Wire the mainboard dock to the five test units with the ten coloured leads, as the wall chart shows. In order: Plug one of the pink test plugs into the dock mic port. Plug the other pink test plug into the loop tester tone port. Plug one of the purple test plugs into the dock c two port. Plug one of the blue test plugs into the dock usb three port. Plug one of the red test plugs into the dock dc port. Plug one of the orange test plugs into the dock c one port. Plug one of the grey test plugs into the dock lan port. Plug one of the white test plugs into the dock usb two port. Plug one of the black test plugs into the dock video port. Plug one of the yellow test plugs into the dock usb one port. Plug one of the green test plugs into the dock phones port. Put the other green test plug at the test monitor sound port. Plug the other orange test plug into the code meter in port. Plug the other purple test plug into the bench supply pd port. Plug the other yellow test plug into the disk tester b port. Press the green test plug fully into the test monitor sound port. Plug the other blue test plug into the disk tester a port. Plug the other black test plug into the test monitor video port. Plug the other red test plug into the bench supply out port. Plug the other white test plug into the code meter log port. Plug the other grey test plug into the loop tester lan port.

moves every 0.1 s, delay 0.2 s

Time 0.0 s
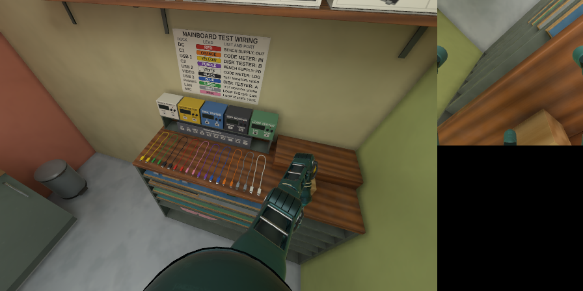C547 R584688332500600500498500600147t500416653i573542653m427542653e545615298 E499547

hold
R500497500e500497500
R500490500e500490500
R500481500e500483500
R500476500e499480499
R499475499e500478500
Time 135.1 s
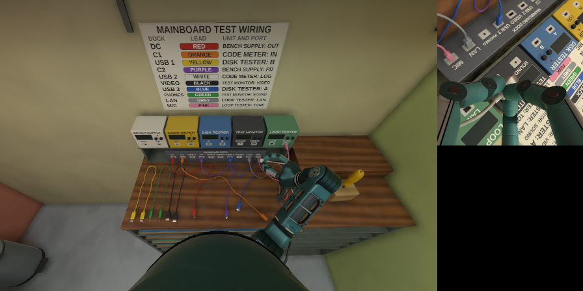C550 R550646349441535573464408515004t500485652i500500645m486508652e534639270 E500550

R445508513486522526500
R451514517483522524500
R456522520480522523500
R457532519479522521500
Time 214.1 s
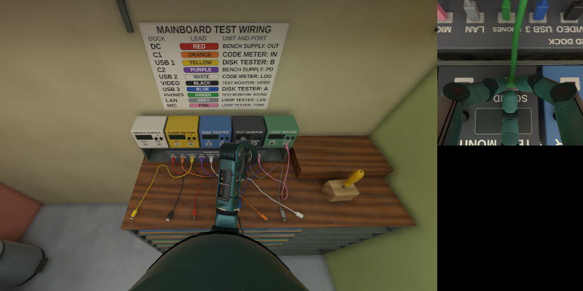C550 R528650374498560580413460528010t500486653i513508653m490505653e507643277 E500550

Rm507496495
Rt500508496i491495495
Rt500509496m503498498
Ri491494495
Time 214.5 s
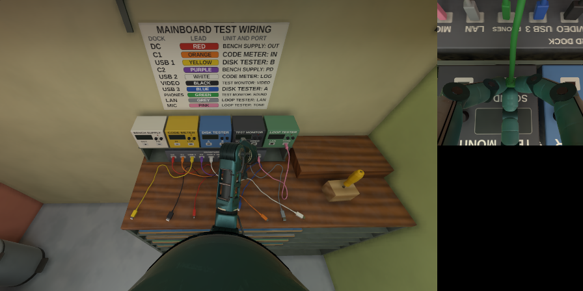C550 R528650374498560580413460528004t500487652i512507652m496502649e507643276 E500550

hold
hold
R500499501t500515492i483489489m510494493
R500498503t500522486i474484480m519489484
R500499505t500524485i472483478m521488483
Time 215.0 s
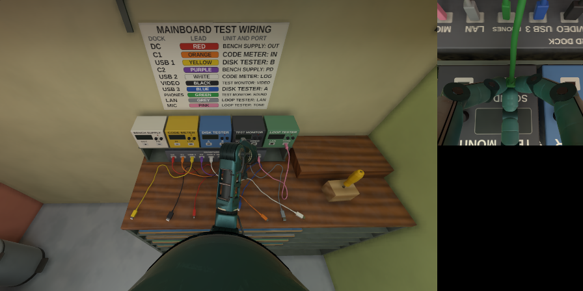C550 R528650374498560580413460528003t500488652i512507652m496502648e507643276 E500550

R500500506i472483478
R500501508i472483478m518489485
R500502510i472483478m518489485
R500502512i472483478
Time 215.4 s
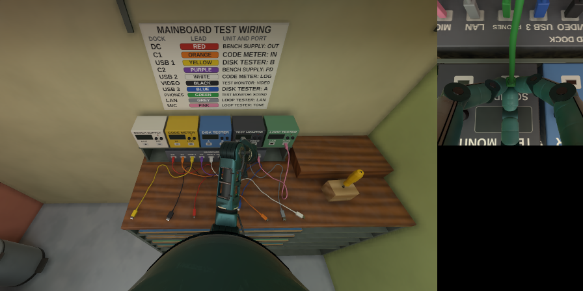C550 R528650375498560580413460528001t500489651i511507651m498501647e508642278 E500550

R500502514
Ri472482478m516490487
Ri472484478m517490485
hold
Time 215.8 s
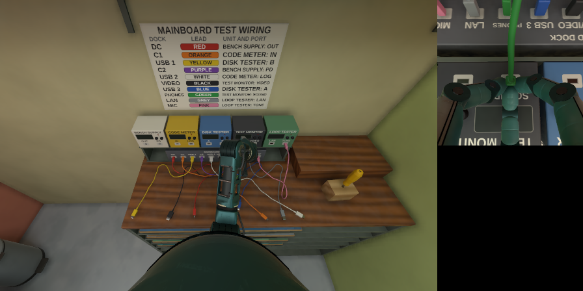C550 R528650377498560580413460529000t500489651i511507651m501500646e508642281 E500550

R499503510500500500500
Rt500521487i475485480
hold
hold
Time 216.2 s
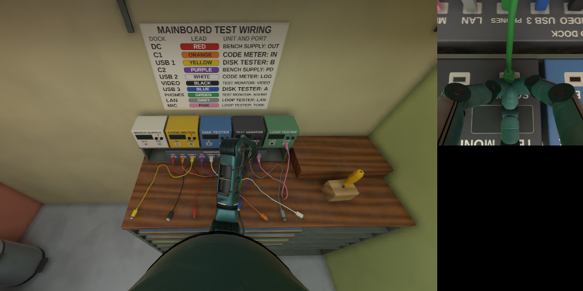C550 R528649378498560580413460528000t500490650i509505650m502499646e508641281 E500550

Rt500494502i505503503m483510507
Rt500492502i507504503m477513508
Rm474515508
Rt500494501m473516509
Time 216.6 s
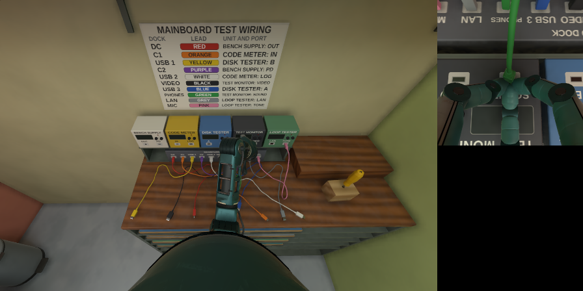C550 R528649378498560580413460528000t500489651i510506650m501499646e508641281 E500550

Rt500496501i502501500m473515508
Rm473515508
Rt500501500m473516508
R500497507t500501500m472516508
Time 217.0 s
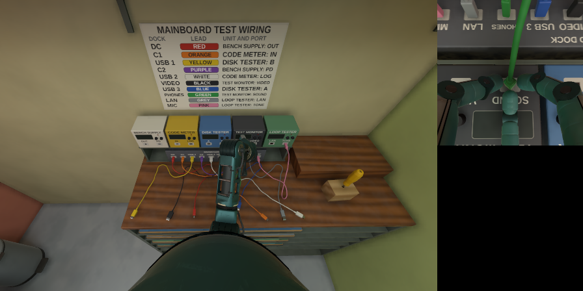C550 R528651377498561579413460529014t500481653i516509653m492505648e508642280 E500550

R500496506m471516508
R500497503m472516507
R500497501m473516506
R500498499m474515506
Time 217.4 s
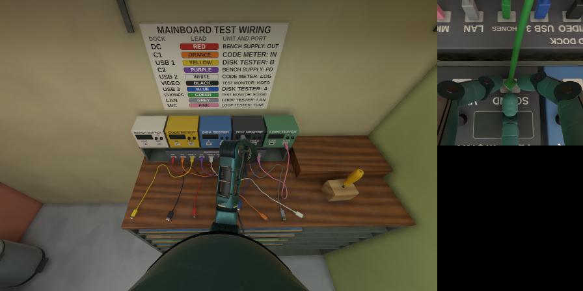C550 R528651376498561579413460529018t500481653i516509652m487507651e508642279 E500550

R500498497
R500498499m480512505
Rm484509504
R500498504m488507503
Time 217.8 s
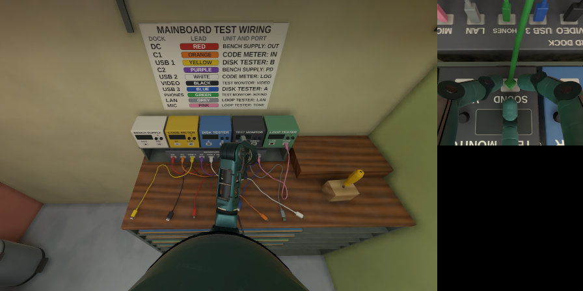C550 R528651373498561579413460529026t500481653i516509652m477513654e508643277 E500550

R500498504m490506503
R500497503t500498500i502501500m489506503
R500490497m490505503
R500483491502502501500m492505502
R502485490506509504500m496503501
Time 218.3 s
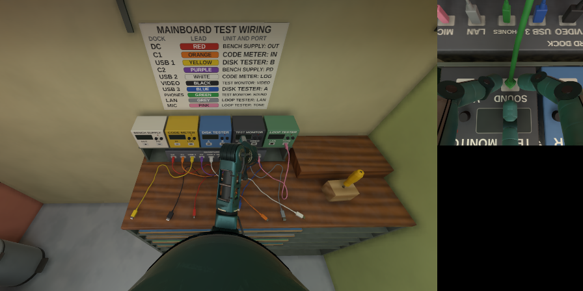C550 R528650373498561579413460529029t500480653i517510652m475515655e508643276 E500550

R505494491511518508500m505497498
R508499492515524511500m512493496
R511501492517527512500m512493496
R512502491518527513500m509495497
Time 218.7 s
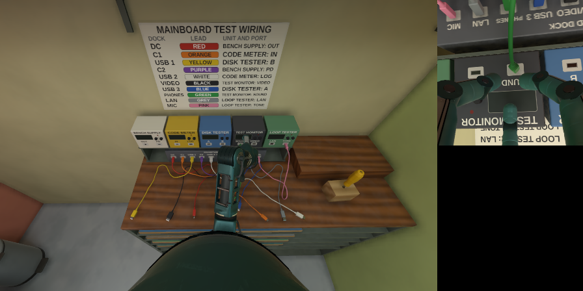C550 R530645369508552585422450538033t500479653i518510652m471517656e507644273 E500550

R514503490518528512500
R514501489518527512500
R514500489518527512500
R515498487519527511500
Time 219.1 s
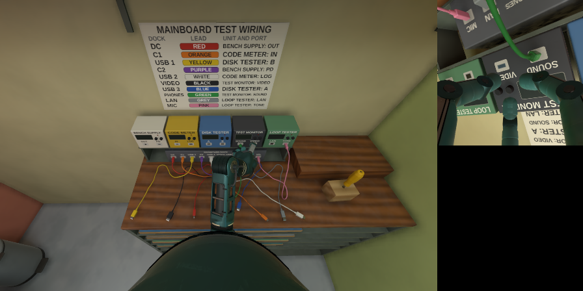C550 R536646365534534588450428548025t500479653i518510652m481511652e505646266 E500550

R514498486519527511500
R514499485520527511500
R513500485520527511500
R512501484520526510500
